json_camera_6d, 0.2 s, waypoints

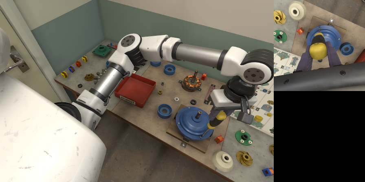R 276 86 527, 0 63 77, -100 4 -4, 30. Base. Camera 1499, -1 -63 -77
{"arm": {"position": [0.276, 0.086, 0.527], "rotation": [0.054, 0.773, -0.632, -0.999, 0.039, -0.037], "gripper": 0.030}, "base": [0.000, 0.000, 0.000]}

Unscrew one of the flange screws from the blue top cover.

{"arm": {"position": [0.276, 0.086, 0.528], "rotation": [-0.453, 0.687, -0.569, -0.892, -0.352, 0.285], "gripper": 0.020}, "base": [0.000, 0.000, 0.000]}
